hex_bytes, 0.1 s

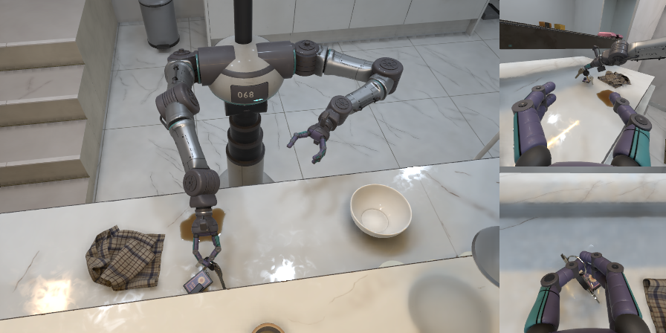R -90 766 348, 9 54 -84, -98 -8 -15, 0, tips 0 -2 95, 8 2 96, -8 2 96. L 131 696 602, -60 4 -80, -80 -1 60, 60, tips 0 36 96, 8 -35 97, -8 -35 97. Camera 863, 0 78 62, 100 0 0

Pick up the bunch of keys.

88180F7B77FB83489AFFF80080080080080080080080080080080080080080080046B800800800800800800800800800
